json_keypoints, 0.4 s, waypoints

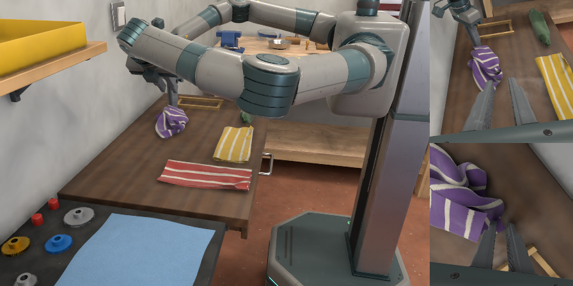R 710 -54 824, -3 8 -100, 63 -77 -9, 18. L 613 263 1018, 0 -74 -67, -100 1 0, 26. Base. Camera 279 1210 1333, 18 -88 -45, -98 -20 1
{"right": {"points": [714.0, -64.2, 943.4, 697.9, -39.8, 825.5, 721.8, -68.8, 822.3]}, "left": {"points": [613.1, 352.0, 1098.5, 589.7, 263.0, 1018.1, 635.5, 262.6, 1018.4]}, "base": [0.0, 0.0, 0.000]}

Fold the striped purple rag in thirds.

{"right": {"points": [709.9, -59.4, 942.2, 696.4, -37.3, 824.1, 715.3, -60.1, 821.4]}, "left": {"points": [613.3, 352.1, 1098.4, 589.9, 263.1, 1018.0, 635.7, 262.7, 1018.2]}, "base": [0.0, 0.1, 0.000]}
